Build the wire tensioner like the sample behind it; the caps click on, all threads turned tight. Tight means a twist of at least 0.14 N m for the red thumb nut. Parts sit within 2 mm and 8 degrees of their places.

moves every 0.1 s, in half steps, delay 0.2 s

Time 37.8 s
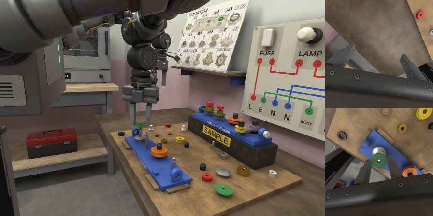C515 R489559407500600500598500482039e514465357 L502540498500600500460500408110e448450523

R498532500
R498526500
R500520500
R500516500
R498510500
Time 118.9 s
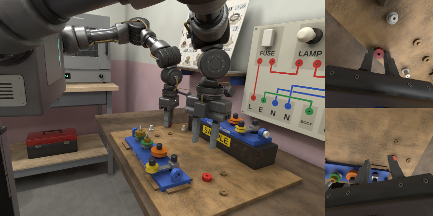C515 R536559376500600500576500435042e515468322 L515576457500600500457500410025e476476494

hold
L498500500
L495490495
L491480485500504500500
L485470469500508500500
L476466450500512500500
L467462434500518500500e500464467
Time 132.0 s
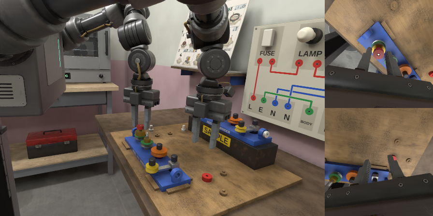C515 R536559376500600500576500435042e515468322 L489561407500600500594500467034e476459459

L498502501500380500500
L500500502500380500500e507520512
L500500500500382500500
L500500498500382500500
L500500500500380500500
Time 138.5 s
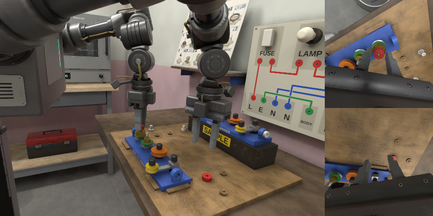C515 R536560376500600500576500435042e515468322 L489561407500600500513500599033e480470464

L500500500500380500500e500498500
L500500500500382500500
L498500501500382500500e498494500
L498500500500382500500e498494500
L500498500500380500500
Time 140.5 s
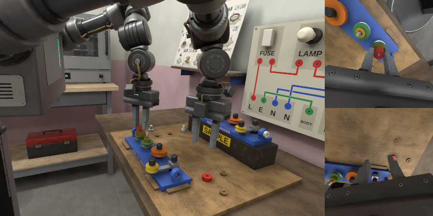C515 R536559376500600500576500435042e515468322 L489561407500600499419500559025e476460459

L502500500500620500500
L502500500500618500500e496494491
L502500500500620498500
L502500500500620498500e500500500
L502500500500618500500
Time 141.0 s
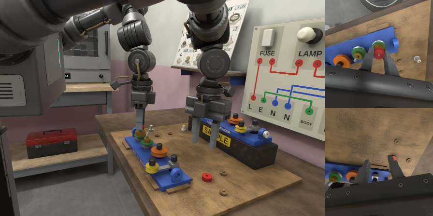C515 R536559376500600500576500435042e515468322 L489562407499600500517500599025e474455456

L502500500500620500500e501502502
L502500500500620498500e502502500
L500500500500620500500e501502502
L500500500500618500500
L500500500498618500500e500500500
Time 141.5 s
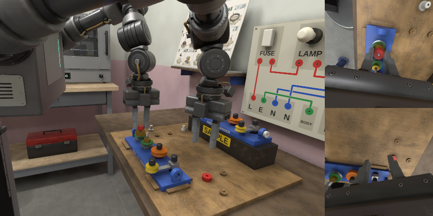C515 R536559376500600500576500435042e515468322 L489562408500600500596500528025e474454456

L500500500500620500500e501504502
L500500500500620500500e501504502
L500500500500618500500
L500500500500616500500
L500500500500602500500
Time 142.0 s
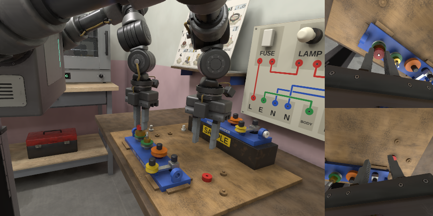C515 R536560376500600500576500435042e515469322 L489562407500600500567500426025e473454455

L500500500500562500500
L500500500500522500500
hold
hold
L500500502500456500510
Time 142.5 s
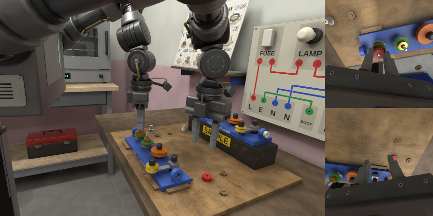C515 R536560376500600500576500435042e515468322 L489562407500600500502500400025e472451453

L500500502500410500509
L500500500498390500500
L498500500498386500500
L498500500500384500500
L500500500500384500500
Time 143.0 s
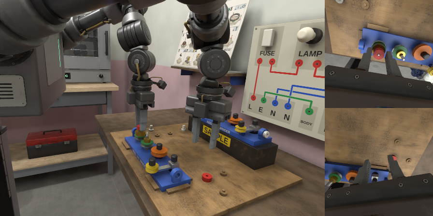C515 R536560376500600500576500435042e515468322 L489562407500600500553500415034e474454456

L500500500500382500500e509520513
L500500500500382500500
L500500500500382500500
L500500502500382500500
L500500502500382500500
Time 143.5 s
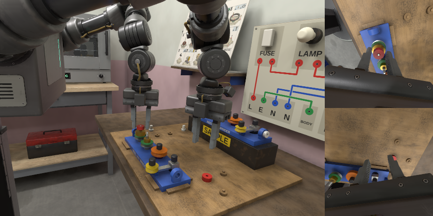C515 R536560376500600500576500435042e515468322 L489562407500600500600500508034e477461460

L500500500500382500500
L500500500500384500500e507520506
L498500500500382500500
L498500500500382500500
L500500500500384500500e500502500
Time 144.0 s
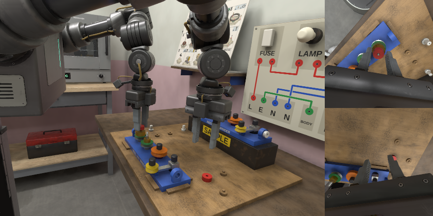C515 R536559376500600500576500435042e515468322 L489562408500600500538500593034e479468463

L500500500500384500500
L498500500500382500500e499496498
L498500500500382500500e498492493
L500500500500384500500
L500500500500382500500e500498500
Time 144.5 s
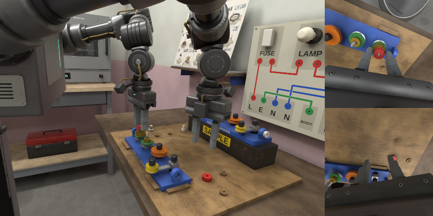C515 R536560376500600500576500435042e515468322 L489562407500600500434500575034e480470464

L500500500500382502500
L500498500500388502500e501506502
L500500500500406500467e497492495
L500500502500482500500
L498500500500560500500
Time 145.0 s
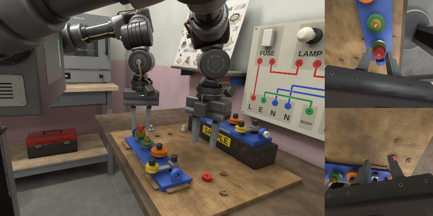C515 R536560376500600500576500435042e515468322 L489562407500600500403500477034e480471464

L500500500500600500500e492474490
L500500500500614500500
L500500500500616500500
L500500500500616500500
L500500500500616500500e489472487
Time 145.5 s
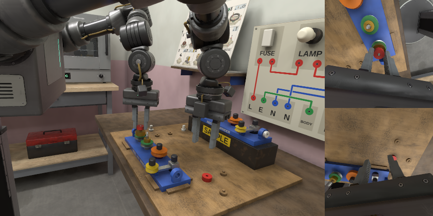C515 R536559376500600500576500435042e515468322 L489562407500600500402500522025e478465462

L500500500500614500500
L500500500500616500500
L500500500498614500500e489474487
L500500500498610500500
L500500502500602500500
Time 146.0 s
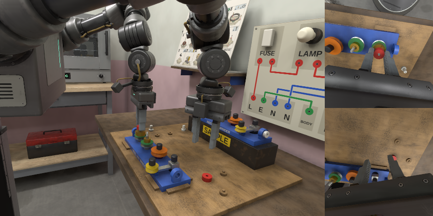C515 R536559376500600500576500435042e515468322 L489562407500600500474499596025e476459458

L500500502500580500500
L500500502500558500500e501504502
L500500502500546500500
L500500502500544500500
L500500502500544500500
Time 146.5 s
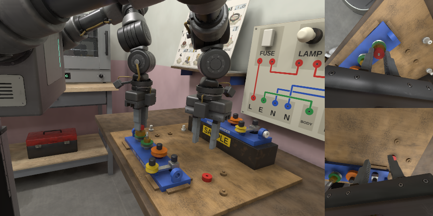C515 R536560376500600500576500435042e515468322 L489562407500600500553500585025e474455456

L500500502500544500500
L500500502500544500500e504508507
L500500502500546500500
L500500502500544500500
L500500502500544500500
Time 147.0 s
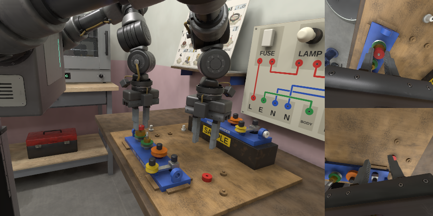C515 R536560376500600500576500435042e515468322 L489562407500600500583500555025e474455456

L500500502500544500500
L500500502500544500500e503506505
L500500502500546500500e507514512
L500500502500544500500
L500500502500544500500
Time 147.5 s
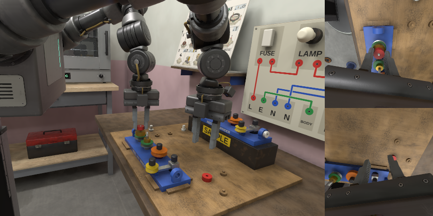C515 R536560376500600500576500435042e515468322 L489562407500600500599500516025e473454455

L500500502500544500500
L500500502500544500500
L500500502500544500500e504506507
L500500502500544500500
L500500502500546500500
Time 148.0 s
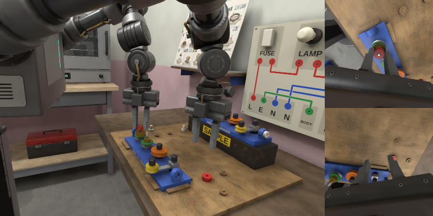C515 R536559376500600500576500435042e515468322 L489562407500600500597500474025e473454455

L500500502500546500500
L500498502500542500500
L500500502500500500500
hold
hold
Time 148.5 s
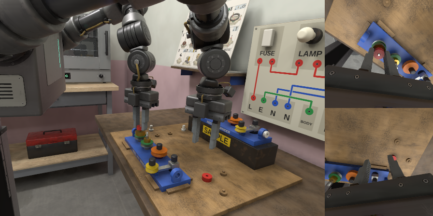C515 R536560376500600500576500435042e515468322 L489562407500600500578500438025e473454455

hold
hold
L500500500500498500510
L500500500500498500509
hold
hold
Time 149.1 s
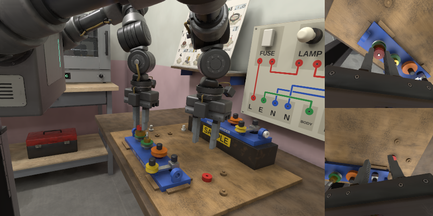C515 R536560376500600500576500435042e515468322 L489562407500600500582500443027e473454455

R500500500500500500495
R499504496500494500500 L500490502
R501508488500486500500 L499474504
R502514478500474500500 L493460519
R501520471500460500500 L485452542
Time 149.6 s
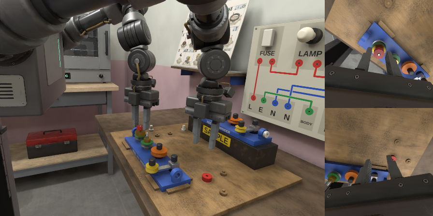C515 R536560375500600500578500437037e515469322 L489561408500600500583500444034e473454456

R503526466500446500500 L479454567
R503528464500436500500 L473460588
R502530468500436500500 L470472600
R501530471500444500500 L469480604e467470591
R502526478500458500500 L469486604
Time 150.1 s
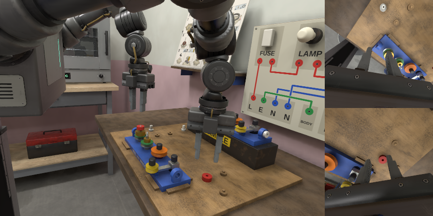C515 R536567366500600500598500478037e514471316 L484549424500600500583500444034e468444470

R500520485500474500500 L468490601
R500512494500486498500 L467494603
L469496606e452494591
L467500605e446496589
L467502603e445508593
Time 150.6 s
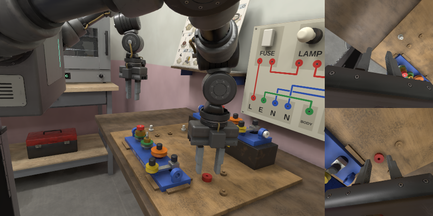C515 R537572362500600500600500507037e514474313 L476546449500600500583500444034e458439496

L467504603e445530604
L469506604e438540606
L471510596e438546596
L474510584e441542578
L480510563e455534557
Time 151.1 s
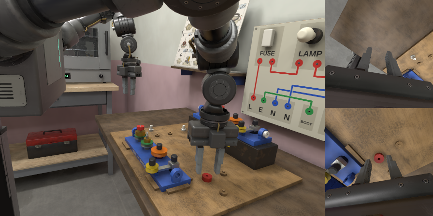C515 R537572362500600500600500507037e514474313 L468547477500600499583500444034e442444523

L488510540e474534539
L495508521e488526524
hold
hold
hold
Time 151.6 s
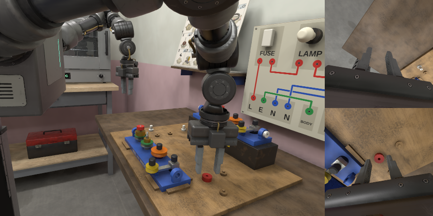C515 R537572362500600500600500507037e514474313 L463550493500600500583500444034e431454538

hold
R500504500
R500510500
R500514500
R500516500
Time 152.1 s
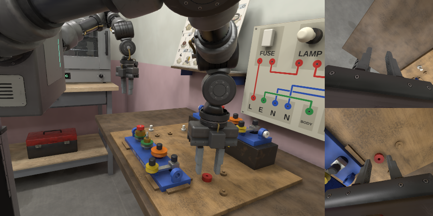C515 R537573362500600500600500507037e514474313 L463550493500600500583500444034e431454538

R500512500
R500508500500500500463
R500506500
hold
hold
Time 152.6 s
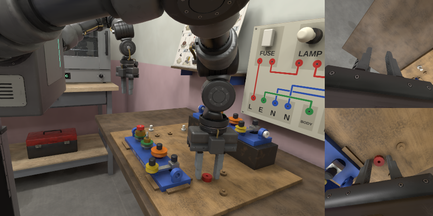C515 R537576362500600500600500507037e514476313 L463550493500600500583500444034e431454538

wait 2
R498498500500498500500
R495490503500494500500e499486506
R487478509500488500500
R474470520500476500500
R462468529500464500500
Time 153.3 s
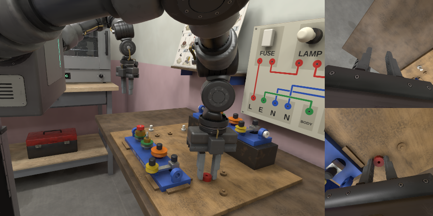C515 R536576362500600500600500509025e514475314 L463550493500600500583500444034e431454538

R454466536500452502500
R448466540500444502500
R448468540500440500500
R449472539500438500500
R448472540500438502500
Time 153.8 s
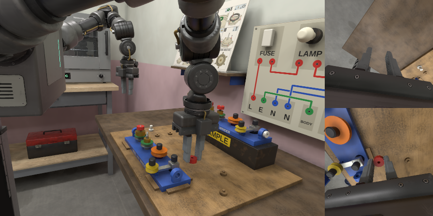C515 R526567370500600500589500545025e514468318 L463550493500600500583500444034e431454538

R449474539500438502500e496470538
R448474540500436500500e494466540
R448476540502436500500e493472542
R446478542500438502500e494474546
R444480541500442500500e493476550
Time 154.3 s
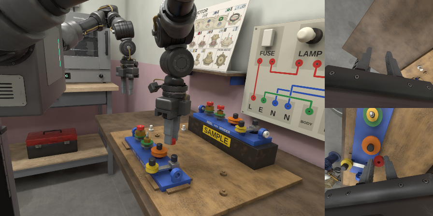C515 R512559381500600500549500587025e513460328 L463550493500600500583500444034e432454538

R446486540500450500500
R454494536500460502500
R466504526500472502500
R481512516502484500500 L500500500
R492510506502492500500
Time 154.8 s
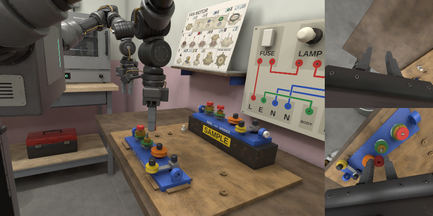C515 R498555392500600499500501600025e511455341 L463550493500600500583500444034e432454538

hold
hold
hold
hold
R502504499
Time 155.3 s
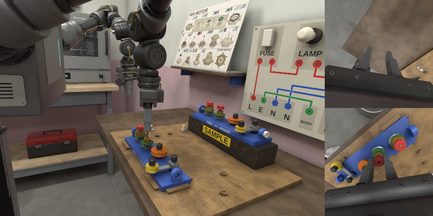C515 R495557394500600500492500600025e512456344 L463550493500600500583500444034e431454538

R500508498
R500510498
R500510500
R500510500
R500510500
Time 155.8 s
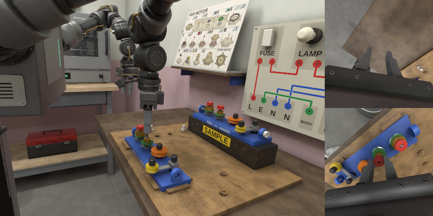C515 R495558394500600500492500600025e512457344 L463550493500600500583500444034e431454538

R500506500
hold
hold
R500500500500544500500
R500500500500588500500e500502500
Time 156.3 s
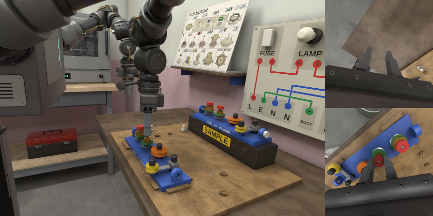C515 R496560394500600500492500600025e513459344 L463550493500600500583500444034e431454538

R500500500500606500500
R500500500500610500500e500500502
R500500500500614500500
R500500500500614500500
R500500500500614500500
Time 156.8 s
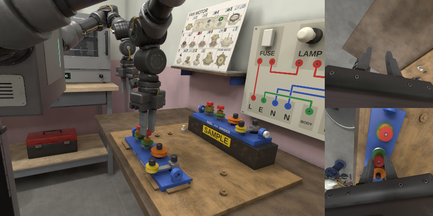C515 R496560394500600500569500572025e513459344 L463550493500600500583500444034e431454538

R500502500500614500500e500502502
R500502500500614500500
R500502500500614500500
R500502500500614502500e502506499
R500502500500614502500
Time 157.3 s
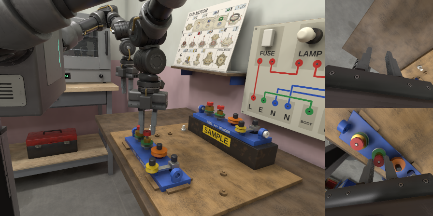C515 R496560394500600500597500474025e513460344 L463550493500600500583500444034e431454538

R500502500500612500500
R500502500500614500500e500502498
R500502500500614500500
R500502500500614500500
R500502500500612500500e502502499
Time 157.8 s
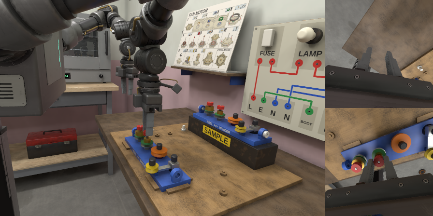C515 R496560394500600500524500403025e514461343 L463550493500600500583500444034e431454538

R500502500500614500500
R500502500500614500500
R500502500500614500500e502504499
R500502500500614500500
R500502500500614500500
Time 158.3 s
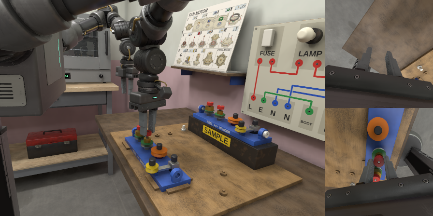C515 R496560394500600500427500432025e514462343 L463550493500600500583500444034e431454538

R498502500500614500500e502504499
R498502500500614500500
R498502500500610500500e500500500
R498502500500596500500
R500502500500560500500
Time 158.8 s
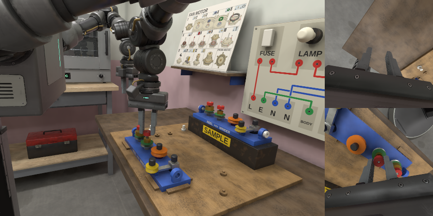C515 R496561394500600500405500531025e515463343 L463550493500600500583500444034e431454538

R500502500500522500500
hold
hold
R500502500500458500510
R500502500500416500508e500496500
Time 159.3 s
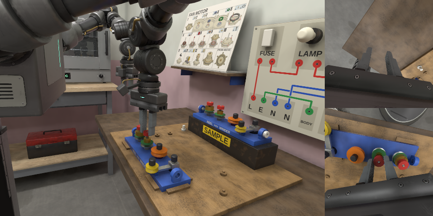C515 R496561394500600500423500564025e515463343 L463550493500600500583500444034e431454538

R500502500500396500500
R500502500500390500500
R500500502502388500500e498496500
R500498500500388500500
R500498500500390500500
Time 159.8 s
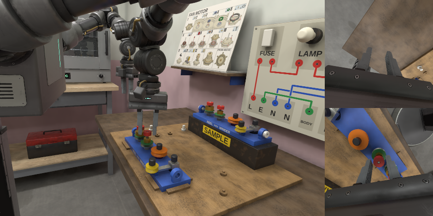C515 R496561394500600500401500488033e515463343 L463550493500600500583500444034e431454538

R500500500500390500500
R500500500500388500500e498494501
R500500500500388500500
R500500500500390500500
R500500500500390500500e500494500
